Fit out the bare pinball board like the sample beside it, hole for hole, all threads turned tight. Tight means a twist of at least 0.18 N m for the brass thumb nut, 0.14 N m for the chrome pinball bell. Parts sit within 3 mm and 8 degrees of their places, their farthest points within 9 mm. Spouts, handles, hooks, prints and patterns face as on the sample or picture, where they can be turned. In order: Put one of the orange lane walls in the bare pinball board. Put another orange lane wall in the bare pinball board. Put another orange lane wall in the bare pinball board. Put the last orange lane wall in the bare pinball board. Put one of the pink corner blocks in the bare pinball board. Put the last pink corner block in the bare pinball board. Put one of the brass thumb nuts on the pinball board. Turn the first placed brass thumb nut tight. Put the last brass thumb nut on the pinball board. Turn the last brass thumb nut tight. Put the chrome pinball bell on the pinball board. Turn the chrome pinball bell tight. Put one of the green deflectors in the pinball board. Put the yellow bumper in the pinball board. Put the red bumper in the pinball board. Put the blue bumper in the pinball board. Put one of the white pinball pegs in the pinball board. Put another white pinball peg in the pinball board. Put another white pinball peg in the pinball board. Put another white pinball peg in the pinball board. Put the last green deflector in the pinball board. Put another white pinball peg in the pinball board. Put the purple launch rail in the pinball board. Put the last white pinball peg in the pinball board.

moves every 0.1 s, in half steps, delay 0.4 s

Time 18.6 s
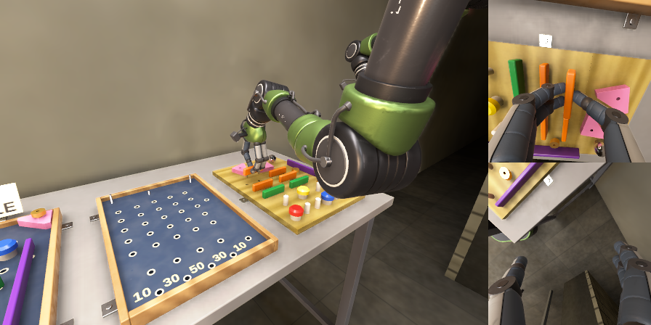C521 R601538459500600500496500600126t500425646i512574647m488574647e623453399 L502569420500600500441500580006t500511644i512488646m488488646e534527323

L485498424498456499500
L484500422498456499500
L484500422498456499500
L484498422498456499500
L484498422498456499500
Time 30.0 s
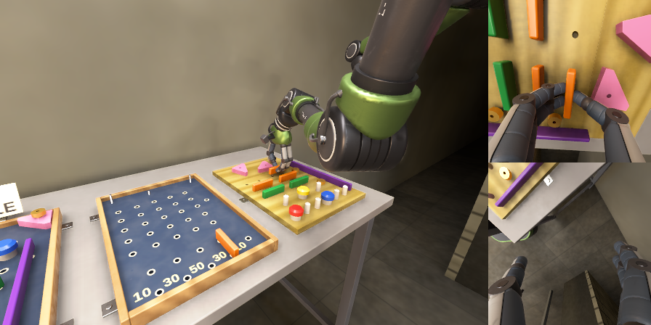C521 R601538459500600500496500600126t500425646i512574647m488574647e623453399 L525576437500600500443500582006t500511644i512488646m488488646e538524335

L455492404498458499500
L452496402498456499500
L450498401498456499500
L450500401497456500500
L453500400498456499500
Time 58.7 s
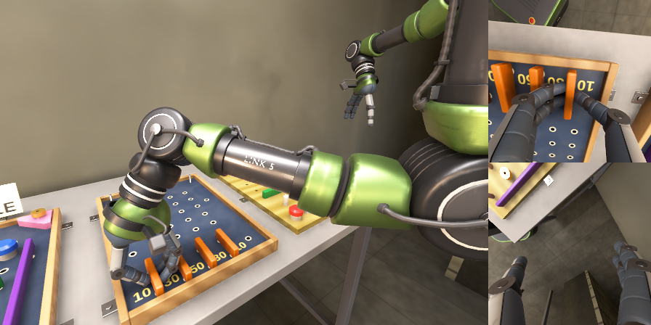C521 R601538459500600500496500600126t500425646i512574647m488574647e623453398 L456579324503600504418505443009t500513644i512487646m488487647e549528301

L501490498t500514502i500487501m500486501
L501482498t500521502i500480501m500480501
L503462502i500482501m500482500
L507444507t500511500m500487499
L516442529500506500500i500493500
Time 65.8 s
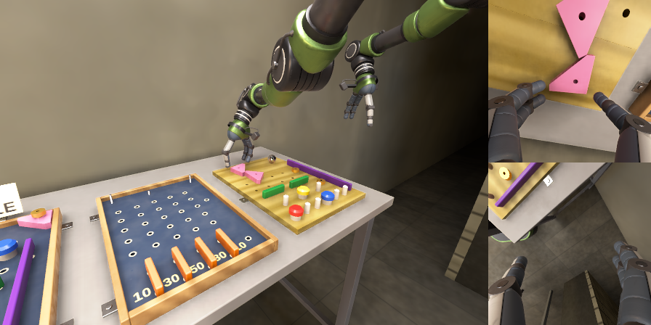C521 R601538459500600500496500600126t500425646i512574647m488574647e623452399 L489575448494600506429500430072t500545645i512456647m488456646e524496375

L501510496
hold
hold
hold
hold
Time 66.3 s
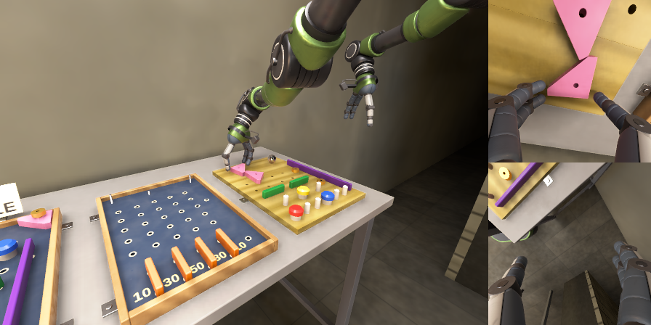C521 R601538459500600500496500600126t500425646i512574647m488574647e623452399 L489579448494600506428500431072t500545645i512456647m488456646e523494377

hold
L505494493
hold
L503494492
hold
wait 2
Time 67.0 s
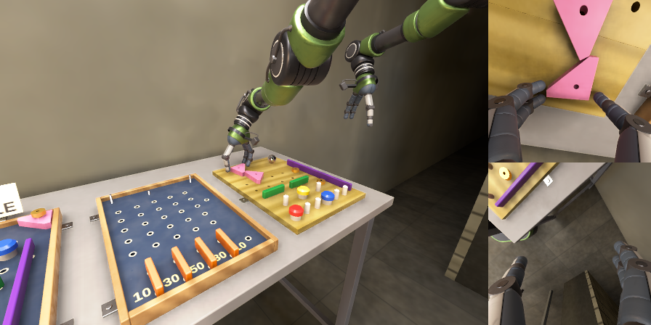C521 R601538459500600500496500600126t500425646i512574647m488574647e623452399 L489580448494600506428500431072t500545645i512456647m488456646e523493377

Lt500496500i500504500m500504500
Lt500488500i500512500m500512500
Lt500488500m500512500
L502494494t500489500i500511500m500511500
Lt500497500i500502500m500501500
Lt500492498i500505498m500504499
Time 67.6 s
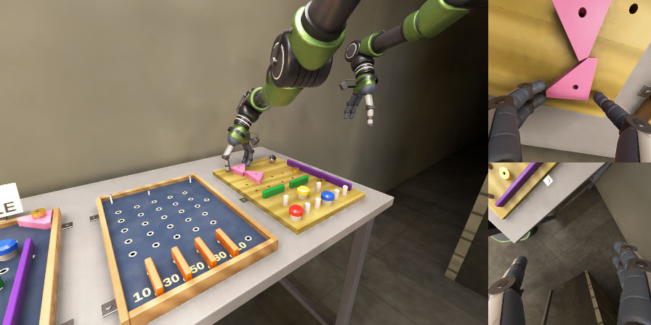C521 R601538459500600500496500600126t500425646i512574647m488574647e623452399 L489579448494600506428500431070t500544645i512457647m488457646e523494376

Lt500487497i500510498m500507499
L502496497
Lt500487498i500514498m500510499
L502490497t500487498i500516498
L502480494m500506499
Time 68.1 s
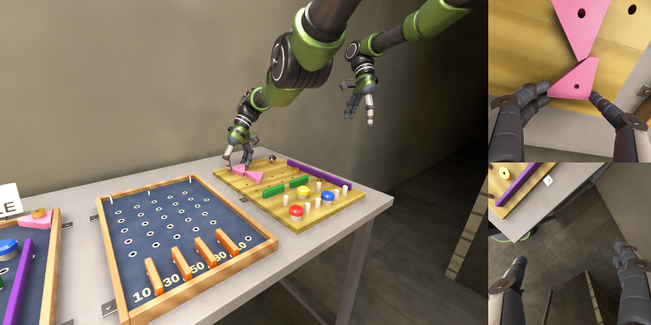C521 R601538459500600500496500600126t500425646i512574647m488574647e623452399 L489579448494600506428500431057t500537645i512463647m488464647e523495376

L497458490i500517497m500503499
L489440485
L465436473502502501500
L441446458500504500500
L417464444500504500500
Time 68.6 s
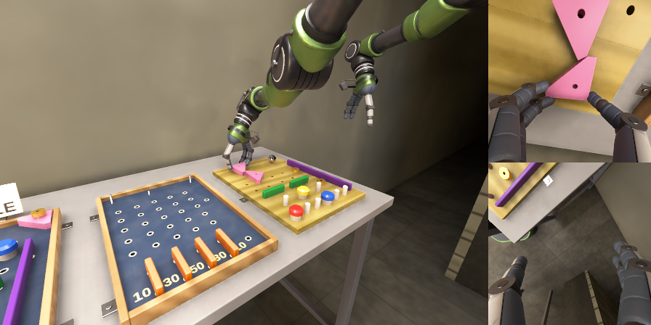C521 R601539460500600500496500600126t500425646i512574647m488574647e623452399 L489578448494600506428500431051t500534645i512462647m488471646e523495376

L403482433500504500500
L394494428500506500500
L393498427500506500500
L392498428500506500500
L393496429499506502500
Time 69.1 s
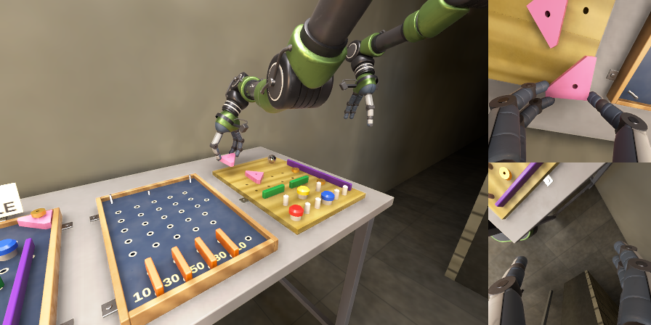C521 R601538459500600500496500600126t500425646i512574647m488574647e623452399 L478567440494600507427501432051t500534645i512462647m488470646e521504367

L393498429499506502500
L393496429500506503500
L392498428502506501500
L393496429
L393496429500506500500
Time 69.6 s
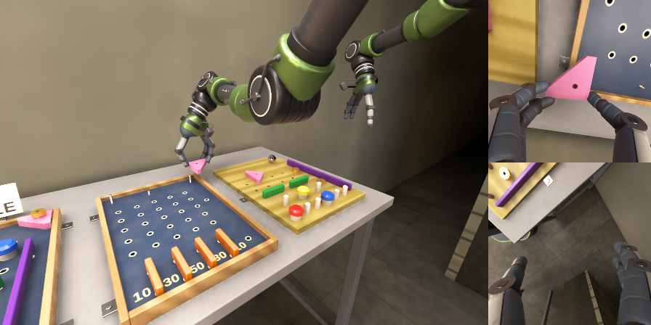C521 R601538459500600500496500600126t500425646i512574647m488574647e623452399 L456566426495600507424501435051t500534645i512462647m488470646e512509356

L393496429
L394498428499506502500
L396498429500506503500
L403498433502506501500
L412496440502504501500
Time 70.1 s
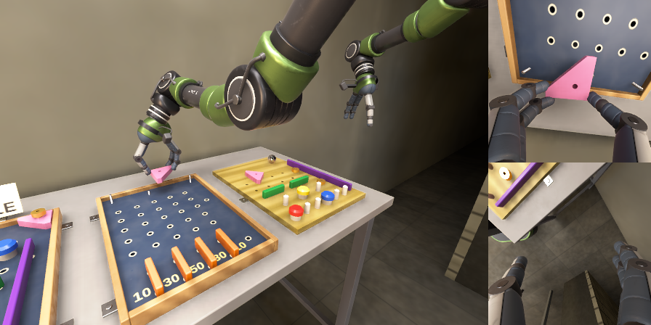C521 R601538459500600500496500600126t500425646i512574647m488574647e623452399 L429566409496600508421501439051t500534645i512462647m488470646e503510350

L438504456
L462512473
L485518487
L496518495
hold
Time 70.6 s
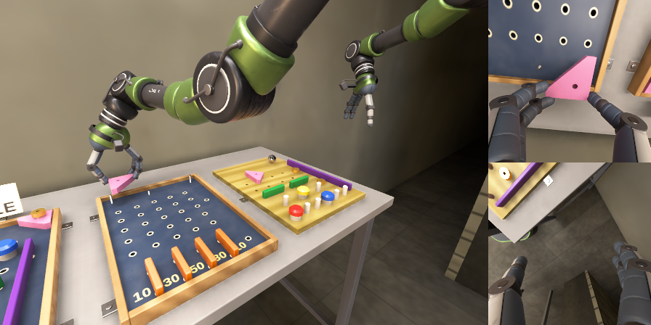C521 R601538459500600500496500600126t500425646i512574647m488574647e623452399 L407567395496600508418502442051t500534645i512462647m488470646e491505345

L502504497
hold
hold
L502498497500502500500
hold
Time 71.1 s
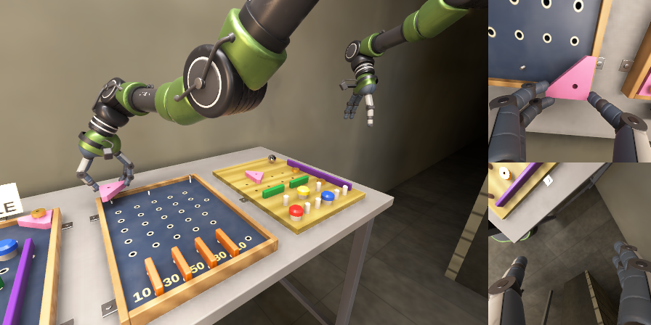C521 R601539459500600500496500600126t500425646i512574647m488574647e623453399 L403570392496600508418501442051t500534645i512462647m488470646e488503345

hold
L503496500498500499500
L500500500493498495500
L499504502487498491500
L499508502489500492500
L500508500493500495500
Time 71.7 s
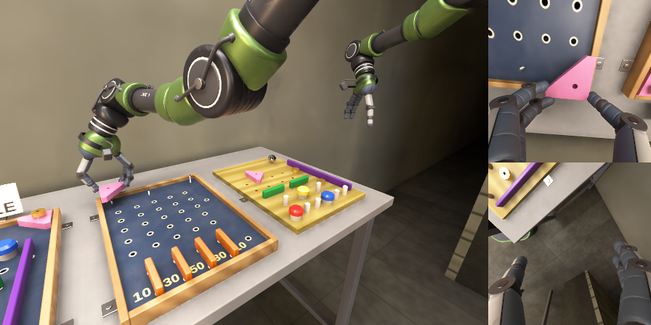C521 R601538459500600500496500600126t500425646i512574647m488574647e623452399 L403571392496600508418501443051t500534645i512462647m488470646e488503345

L502508497
L504506498
L505506496
L504506498
L502508497
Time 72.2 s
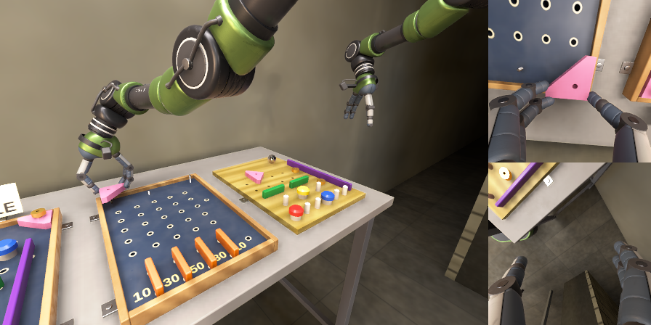C521 R600538459500600500496500600126t500425646i512574647m488574647e623453399 L402573393500600502418501443051t500534645i512462647m488470646e483497349

L502508497
L502508497
L504506498
hold
L504500498
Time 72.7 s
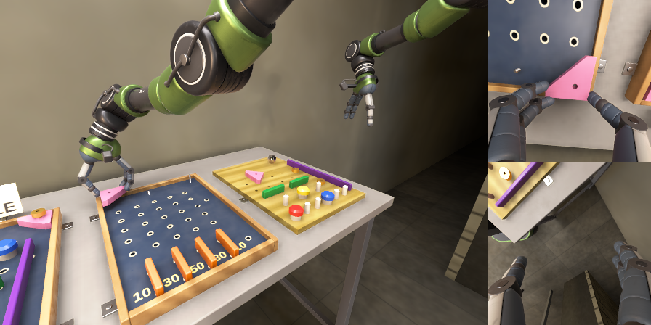C521 R601538459500600500496500600126t500425646i512574647m488574647e623452399 L402575393501600501418501442051t500534645i512462647m488470646e482495350

hold
hold
hold
hold
hold
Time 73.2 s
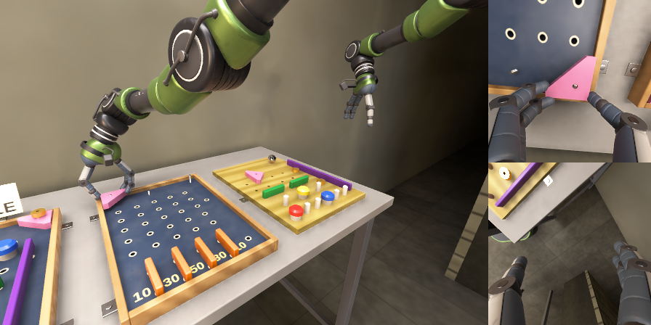C521 R601538459500600500496500600126t500425646i512574647m488574647e623452399 L402577393501600502418501442051t500534645i512462647m488470646e482494350

hold
L504496498
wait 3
Lt500493499i500511499m500501500
Lt500499500i500502500m500501500
L505494496t500501500i500499500m500499500
Lt500502500i500498500m500497500
Lt500503500i500497500m500496500
Lt500507500i500494500m500490500
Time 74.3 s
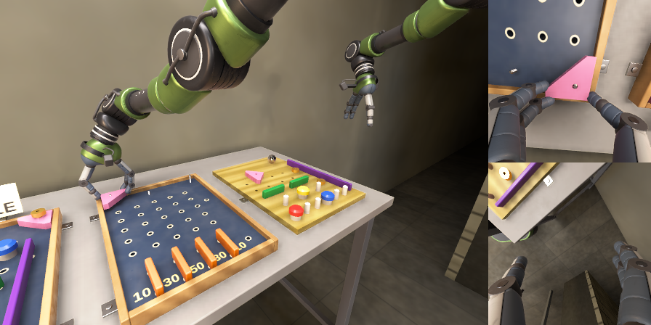C521 R601538459500600500496500600126t500425646i512574647m488574647e623452399 L402577393501600502418501442052t500535645i512461647m488470646e481494351

Lt500507500i500494499m500487500
Li500497500m500490501
Li500501500m500495501
Li500503500
Li500503500
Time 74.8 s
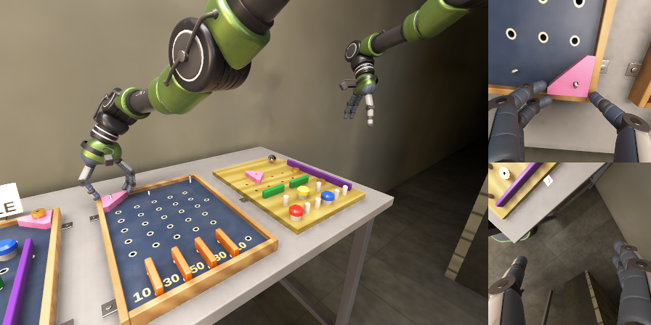C521 R601538459500600500496500600126t500425646i512574647m488574647e623452399 L403577393500600502418501442062t500540645i512456647m488465646e482494350

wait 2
L502488497t500495501i500505500m500505500
L504478498
L508458499i500505500
L516446502t500492499i500506499m500506499
L540452509t500499500i500502500m500501500
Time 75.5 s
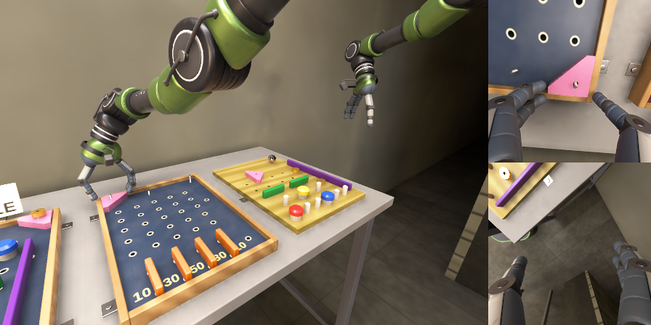C521 R601538459500600500496500600126t500425646i512574647m488574647e623452399 L403577393501600501418501442069t500544645i512457647m488457647e482494350

L568468519500502500500
L597486529t500503500
L615492538502504501500i500499500
L628496541
L632498542502504501500
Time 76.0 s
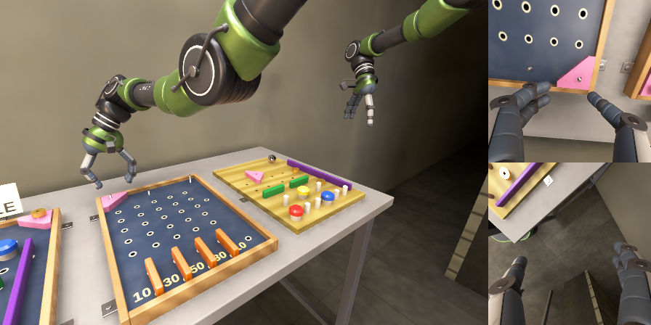C521 R601538459500600500496500600126t500425646i512574647m488574647e623452399 L406568394500600502418501442055t500536645i512464646m488464646e486499348

L632498542
L630500541502502501500
L629498542502502501500
L629498542502504501500
L631498544
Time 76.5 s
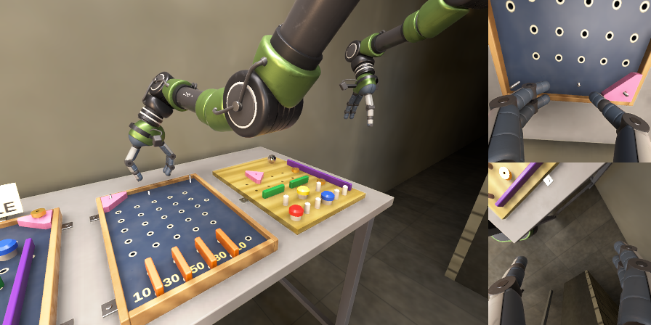C521 R601538459500600500496500600126t500425646i512574647m488574647e623453399 L432567403499600503417501445059t500539645i512462646m488463647e502511346

L632498542
L632498542501504498500
L629498542503504500500
L629498542
L629498542502502501500
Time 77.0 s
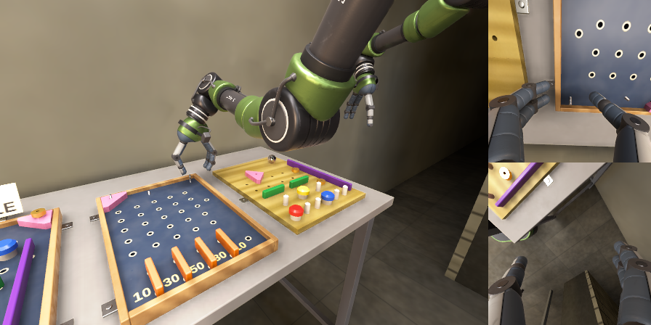C521 R601538459500600500496500600126t500425646i512574647m488574647e623452399 L458567413498600504416500446059t500539645i512462646m488463647e517517345

L626500540500504500500
L618506537
L592522529501502498500
L564536521503502500500
L533538509
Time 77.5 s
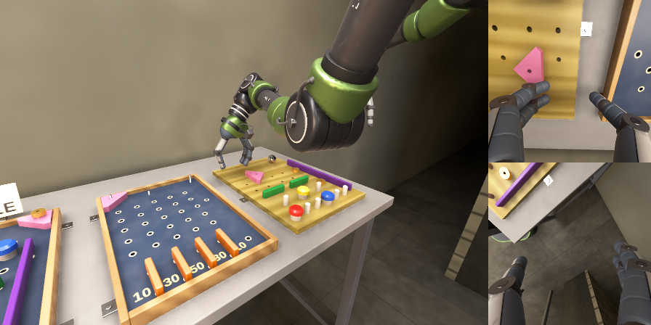C521 R601538459500600500496500600126t500425646i512574647m488574647e623453399 L490567424497600505414500448059t500539645i512462646m488463647e527519346

L515530503
L504516498
hold
hold
hold
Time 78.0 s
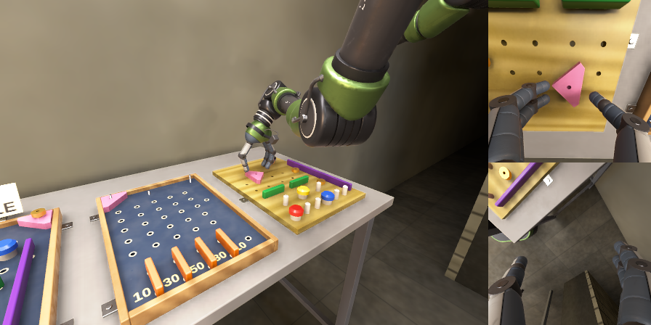C521 R601538459500600500496500600126t500425646i512574647m488574647e623452399 L506573430497600505413500450059t500539645i512462646m488463647e534518349

L501498498
hold
L500500500
hold
L498500499
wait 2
L501498498
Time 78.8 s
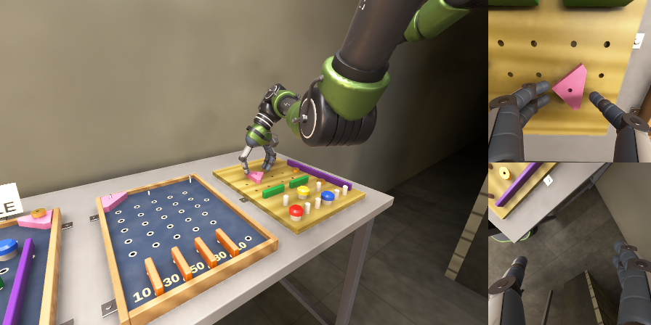C521 R601538459500600500496500600126t500425646i512574647m488574647e623452399 L506575430497600506413500450059t500539645i512462646m488463647e534518349

hold
L501500498
L501506498
L500512497
L500518497
L502518497
L502514497
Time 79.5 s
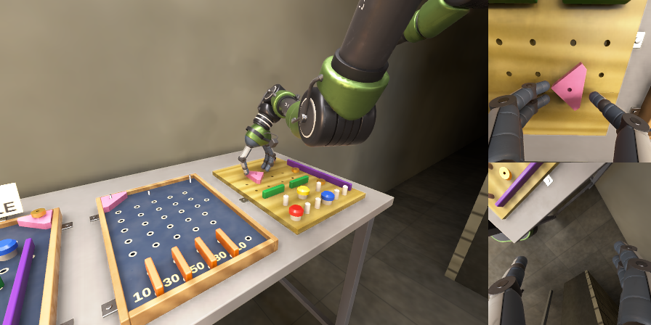C521 R601538459500600500496500600126t500425646i512574647m488574647e623452399 L506575430497600506413500450059t500539645i512462646m488463647e533518349

hold
hold
hold
L501500498t500496500i500504500m500504500
L503504500t500488500i500512500m500512500
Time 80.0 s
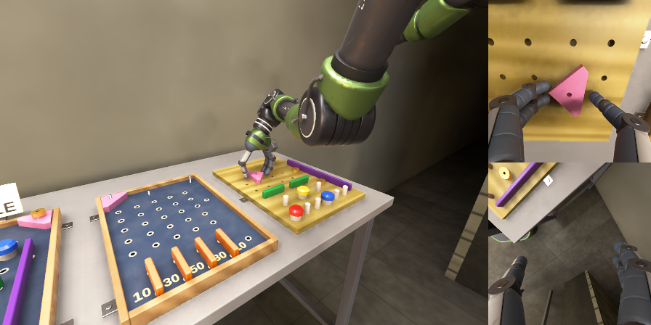C521 R601538459500600500496500600126t500425646i512574647m488574647e623452399 L506579430497600506413500450059t500539645i512462646m488463647e533518349

Lt500488500m500512500
Lt500492500i500507500m500507500
L502498497t500497499m500502499
Lt500492497i500506498m500505498
Lt500488496i500509497m500509497
Li500509498
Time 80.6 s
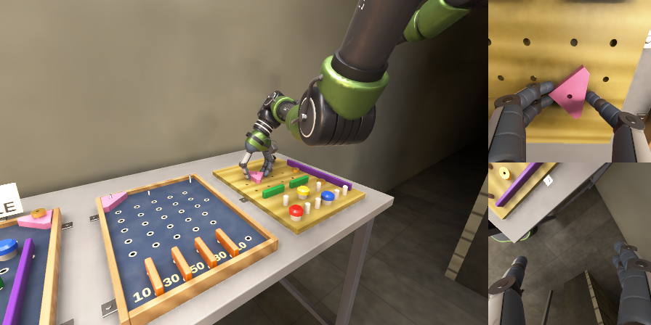C521 R601538459500600500496500600126t500425646i512574647m488574647e623452399 L506580430497600506413500450043t500530646i512470647m488470647e533518350

L501490498t500488497i500511498m500511498
L500480497m500510498
L495458497500496500500
L486438495500492500500
L463430493502482501500
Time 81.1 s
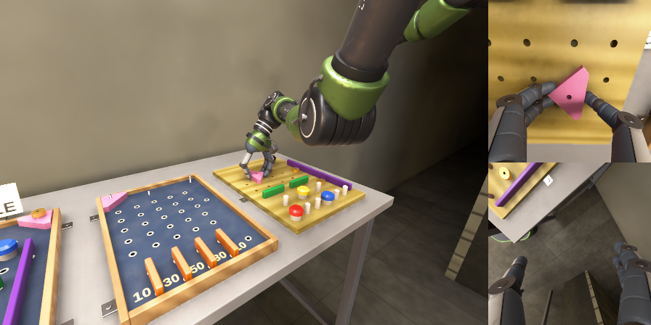C521 R601538459500600500496500600126t500425646i512574647m488574647e623452399 L506580430497600506413500450040t500528644i512471646m488472646e534518349

L441438490504474501500
L420460485508464503500
L407480483512458504500
L401492481514454505500
L398496482514454505500
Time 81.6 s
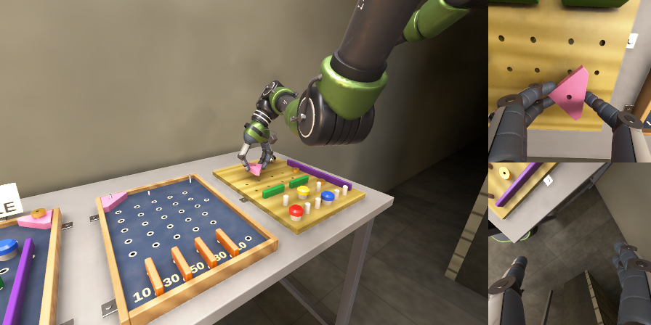C521 R601538459500600500496500600126t500425646i512574647m488574647e623452399 L503571429497600506416500446039t500528644i512471646m488472646e532518350

L401498481512454504500
L399498483510454503500
L399498483509454501500
L399498483507454500500
L407496483506456499500
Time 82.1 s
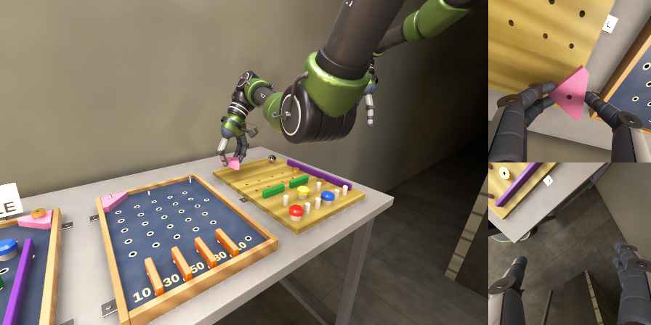C521 R601538459500600500496500600126t500425646i512574647m488574647e623452399 L485566427492599512434504425039t500528644i512471646m488472646e525516350

L417498485501460498500
L438504491490472490500
L459512496477482484500
L480516498477490484500
L494518498485496490500
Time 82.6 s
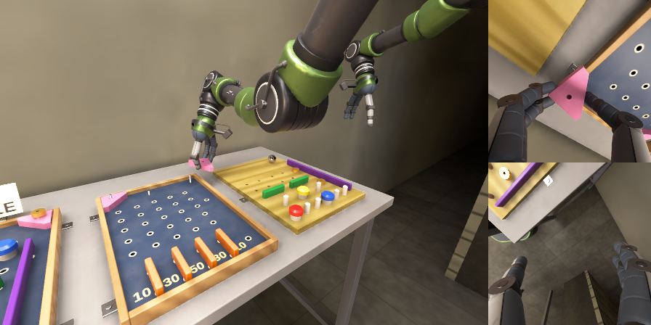C521 R601538459500600500496500600126t500425646i512574647m488574647e623452399 L462566423487598515464509407039t500528644i512471646m488472646e513511354

L503516495
hold
hold
hold
hold
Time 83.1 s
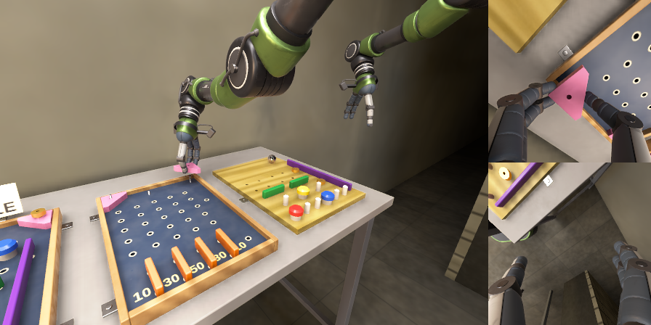C521 R600539460500600500496500600126t500425646i512574647m488574647e623452399 L450570422494600501482500402039t500528644i512471646m488472646e502497365

hold
hold
hold
L502496497
hold
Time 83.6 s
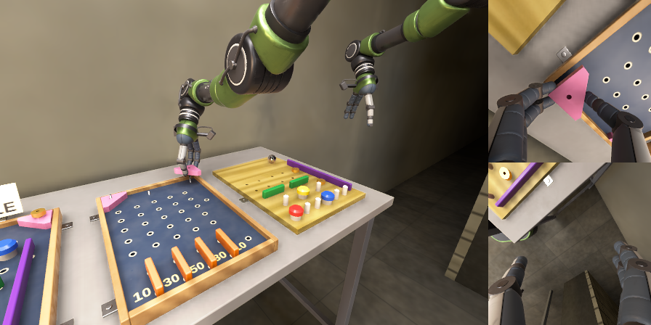C521 R601538459500600500496500600126t500425646i512574647m488574647e623452399 L451571421494600501482500402039t500528644i512472646m488472646e502497366

hold
hold
hold
hold
L503496495
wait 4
